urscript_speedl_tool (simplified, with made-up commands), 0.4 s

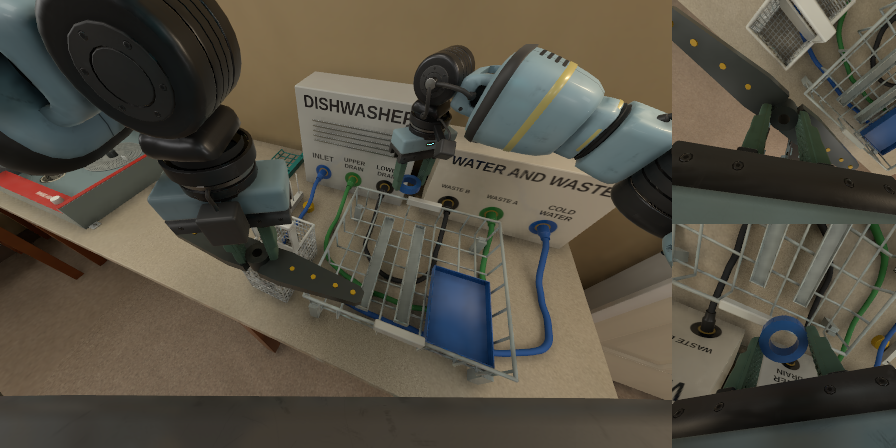R 166 326 401, -1 100 1, -96 -1 -29, 51. L -103 245 162, -1 100 1, 99 1 13, 30. Base. Camera 501, 0 76 65, 100 0 0

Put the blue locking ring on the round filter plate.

right: speedl(in_tool([0.000, 0.000, 0.000, 0.00, 0.00, 0.00]), a=5)
right: rq_move(162)
left: speedl(in_tool([0.000, 0.000, 0.000, 0.00, 0.00, 0.00]), a=5)
left: rq_move(206)
set_base([0.052, 0.168, 0.120])
